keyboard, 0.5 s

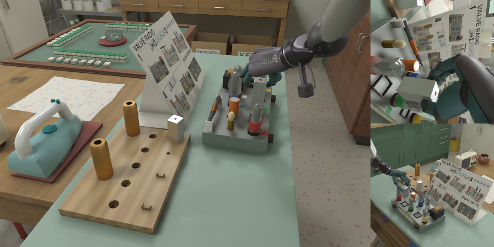R 200 352 716, 15 76 63, -97 1 23, 28, tips 15 25 124, 23 69 125, 6 68 125, -10 42 56, -22 42 51. Base. Camera 525, -1 56 83, 100 1 0

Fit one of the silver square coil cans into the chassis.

> f27 w1 e1 x15
